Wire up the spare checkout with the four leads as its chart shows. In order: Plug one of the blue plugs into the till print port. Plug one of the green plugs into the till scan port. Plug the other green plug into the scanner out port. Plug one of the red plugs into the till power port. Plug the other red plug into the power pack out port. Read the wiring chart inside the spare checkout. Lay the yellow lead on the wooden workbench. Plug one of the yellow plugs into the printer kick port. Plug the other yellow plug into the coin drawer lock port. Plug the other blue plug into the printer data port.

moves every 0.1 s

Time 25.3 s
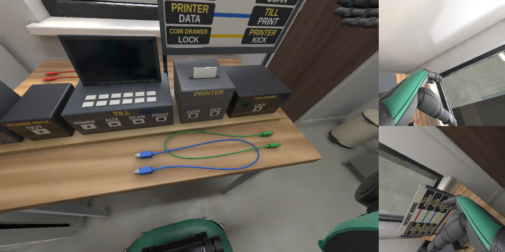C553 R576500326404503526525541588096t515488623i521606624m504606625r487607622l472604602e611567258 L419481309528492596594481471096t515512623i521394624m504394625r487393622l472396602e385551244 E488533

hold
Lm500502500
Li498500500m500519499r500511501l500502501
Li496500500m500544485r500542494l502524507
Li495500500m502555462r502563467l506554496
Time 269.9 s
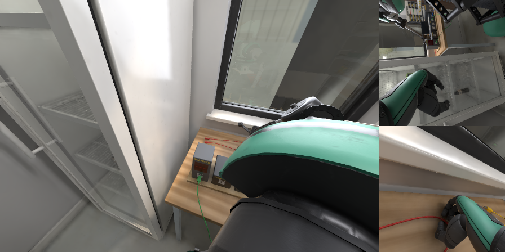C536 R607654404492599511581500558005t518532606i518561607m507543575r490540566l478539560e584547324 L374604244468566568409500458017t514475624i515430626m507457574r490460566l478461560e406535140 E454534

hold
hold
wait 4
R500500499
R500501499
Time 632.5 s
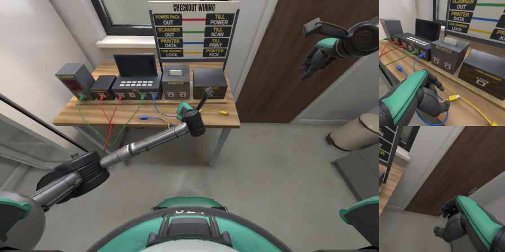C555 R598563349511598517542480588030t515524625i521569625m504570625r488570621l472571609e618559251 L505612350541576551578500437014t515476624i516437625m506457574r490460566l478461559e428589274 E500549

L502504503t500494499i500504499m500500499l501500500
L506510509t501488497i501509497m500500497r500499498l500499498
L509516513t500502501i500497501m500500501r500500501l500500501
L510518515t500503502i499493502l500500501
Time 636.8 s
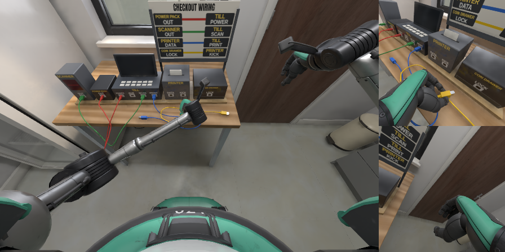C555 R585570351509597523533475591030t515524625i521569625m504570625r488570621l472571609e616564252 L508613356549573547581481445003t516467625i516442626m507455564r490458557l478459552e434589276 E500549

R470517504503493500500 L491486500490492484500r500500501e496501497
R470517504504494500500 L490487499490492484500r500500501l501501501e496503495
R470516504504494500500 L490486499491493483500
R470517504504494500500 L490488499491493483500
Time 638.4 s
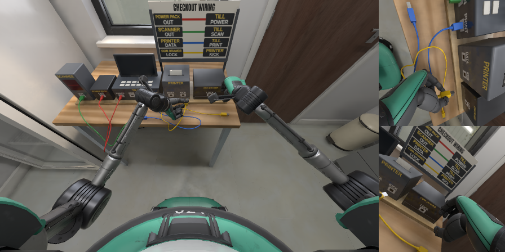C555 R537597359499590543500457590030t515524625i521569625m504570625r488570621l472571609e597585257 L495608356580524555532405495003t516467624i516442626m507456566r490458559l479460553e430599256 E500549

R470516504504493500500e488507505 L492511502499492482500
R472516504503493500500 L492512504499492482500
R472515504503494500500 L492513507499492482500e500503486
R474514504503494500500 L494514515499493485500e494498500
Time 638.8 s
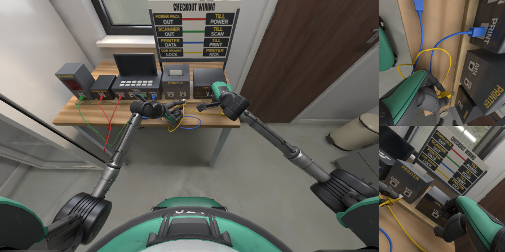C555 R525603361495588547491453588030t515524625i521569625m504570625r488570621l472571609e591587259 L492611358577505563507400499003t515467624i516442626m507456567r490458560l478460554e431602249 E500549

R475513504503495500500 L496514525499496492500e494494515
R481510503503496500500 L498510525t500492498i501508498m500500499r500500499l500499499
R491505502 L500505515t500491498i501509497m500500498r500500498
Lt501490497i502510496m500500497l500499498
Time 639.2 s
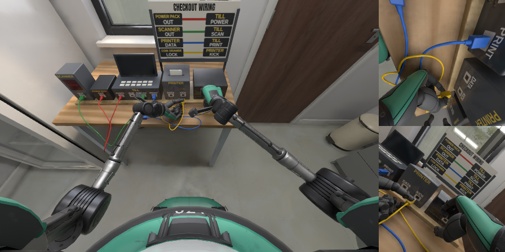C555 R518607362493587549487450586030t515524625i521569625m504570625r488570621l472571609e587590260 L490616367575500566500400500002t515466624i516442626m507456566r490458559l478459553e430600254 E500549

L500500499t500493499i501507498m500500498
Lt501494498m499500500l501500500
R499500499 Lm500500502r500500501
Ll501501501
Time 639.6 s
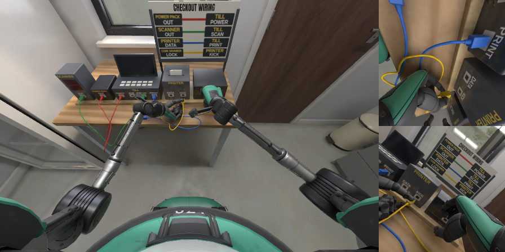C555 R518607363493587550487450585030t515524625i521569625m504570625r488570621l472571609e587590260 L490616367575500566500400500003t515467624i516442626m506456565r490458558l478459553e430600255 E500549

R500500500 L500499502499500499500
L500499505498500498500
L500498508497500497500
L500498509496500497500
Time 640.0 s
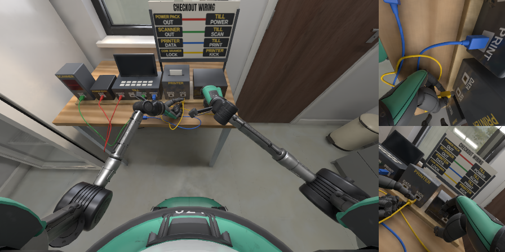C555 R518607363492587550487450586030t515524625i521569625m504570625r488570621l472571609e587590260 L490616369575500566498400503003t515467624i516442626m507456566r490458559l479460553e431599257 E500549

L499499507497500498500
hold
hold
hold
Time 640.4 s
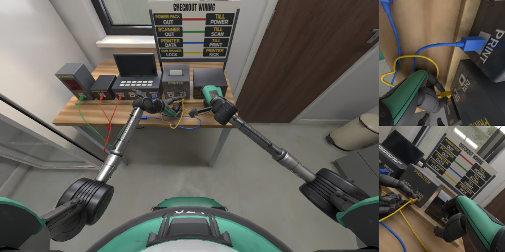C555 R518607363492587550487450586030t515524625i521569625m504570625r488570621l472571609e587590260 L490615370575501566496400505003t515467624i516442626m507456566r490458559l479460553e431598259 E500549

L501499501499501501500
L501499503498501503500
hold
L500499501499500501500
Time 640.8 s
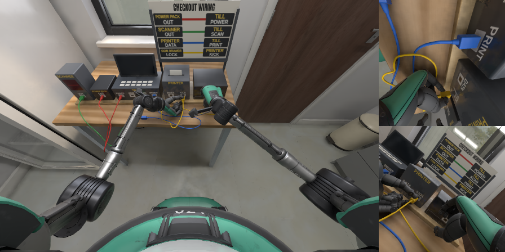C555 R518607362492587550487450586030t515524625i521569625m504570625r488570621l472571609e587590260 L490615371576504565499400507003t515467624i516442626m507456566r490458559l479460553e432598260 E500549

L500500501
L500499503
L500500504e497497505
L500500503e494496505
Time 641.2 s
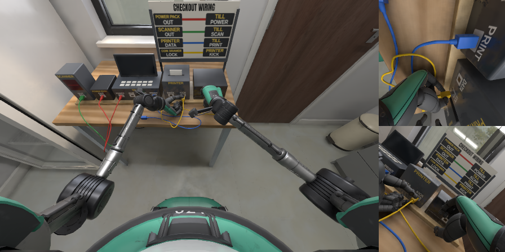C555 R518607363492587550487450586030t515524625i521569625m504570625r488570621l472571609e587590260 L490615372576504565499400508003t515467624i516442626m507456566r490458559l479460553e431597262 E500549

hold
L500499501
Lt501492498i501508497
Lt501494499i501507498
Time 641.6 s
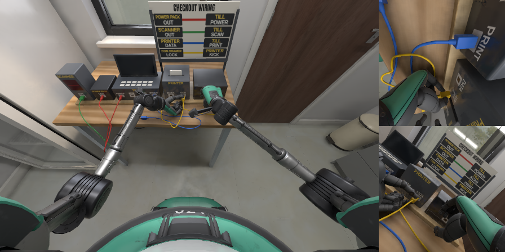C555 R518607363492587550487450586030t515524625i521569625m504570625r488570621l472571609e587590260 L490615372576504565499400508003t514467624i516442626m507456566r490458559l479460553e430597262 E500549

Lt501492499i501508498
L500500502t501491498i501510497m500500499r500500499l500499500
L500500503t502490497i502511496m500500498l500499499
Lt502489497i502512496r500499498
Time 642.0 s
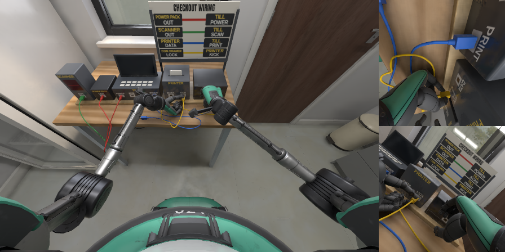C555 R518607363492587550487450585030t515524625i521569625m504570625r488570621l472571609e587590260 L490616373576504565499400508002t514466624i516442626m507455565r490458558l478459553e430596263 E500549

L500499502t502488497i502513496m500500498l500499498
Lr500499498
hold
hold
L499499503498500500500t503487496i503515495
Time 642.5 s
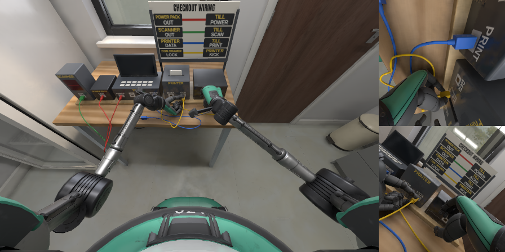C555 R518607363492587550487450585030t515524625i521569625m504570625r488570621l472571609e587590260 L490616373576504565499400508002t513465625i516442626m507455563r490457556l478458551e430596263 E500549

L498498504496500500500t503483494i503519493
Lt503482493i503520492
hold
Lt504482494
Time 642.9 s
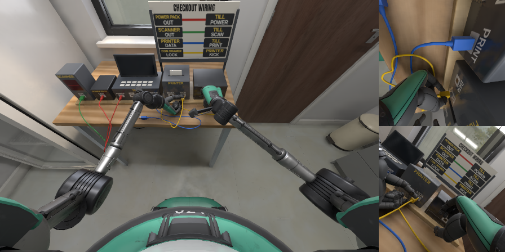C555 R518607363492587550487450585030t515524625i521569625m504570625r488570621l472571609e587590260 L490615373576507565499401511001t513464624i515442626m507455563r490457556l478458551e430596264 E500549

hold
hold
L500499504500500500500
L501498505499500501500
L501498505
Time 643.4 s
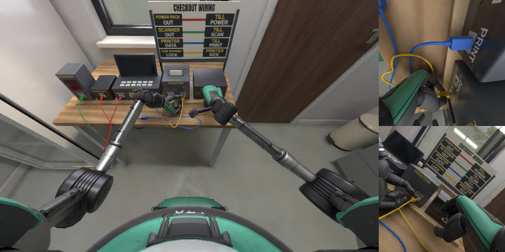C555 R518607363493587550487450585030t515524625i521569625m504570625r488570621l472571609e587590260 L490615374576508564500401512001t513464624i515442626m507455563r490457556l478458551e431595265 E500549

hold
hold
L500499504t505479492i505524490
L500499505t506468485i507534482
Lt507465482i508537479
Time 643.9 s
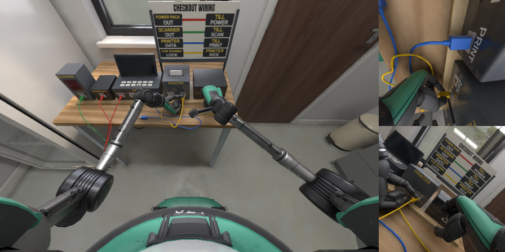C555 R518607363492586550487450585030t515524625i521569625m504570625r488570621l472571609e587590261 L490615374576508564500401513000t512464624i516442626m507455563r490457556l478458551e431595266 E500549

hold
Li508538479
Lt508466483
L500499504
L500498505499500500500
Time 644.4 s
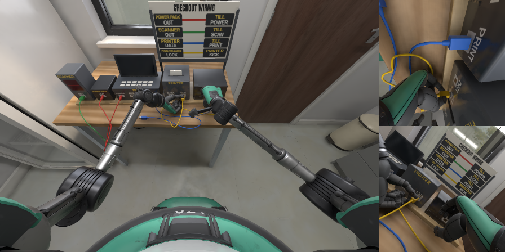C555 R518607363492586550487450585030t515524625i521569625m504570626r488570621l472571609e587590261 L490615375576508564500401513000t512463624i516441626m507455563r490457556l478458551e431595266 E500549

L500497506495500499500
L501497507494499499500
hold
hold
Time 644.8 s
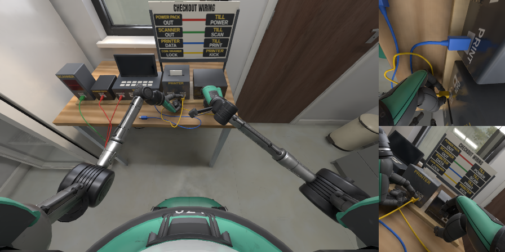C555 R518607363493586550487450585030t515524625i521569625m504570625r488570621l472571609e587590261 L490615375576512564499402519000t511462623i516441626m507455563r490457556l478458551e431594268 E500549

L501498505501500500500
hold
hold
L501497507499500500500
L501496508498500500500
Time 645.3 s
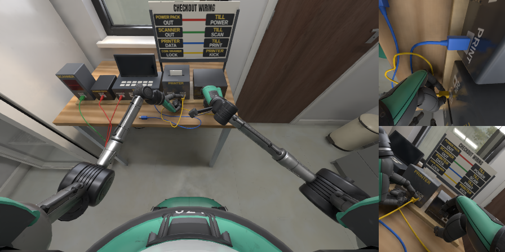C555 R518607363493586550487450585030t515524625i521569625m504570625r488570621l472571609e587590261 L490615375577513563499402521000t511462623i515441626m507455563r490457556l478458551e432593269 E500549

hold
L501497507500499499500t510468484
hold
hold
L501497508
